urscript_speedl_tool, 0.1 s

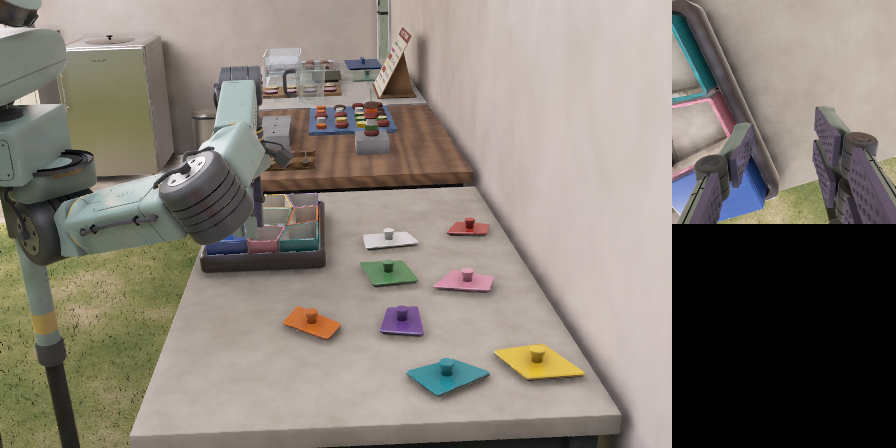R -169 471 1285, 0 100 1, -33 1 -94, 44. Base. Camera 1409, -1 35 94, 100 4 0

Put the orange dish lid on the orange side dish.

speedl(in_tool([0.203, 0.175, 0.001, -0.01, 0.02, -0.08]), a=5)
rq_move(162)
set_base([0.000, 0.000, 0.00])
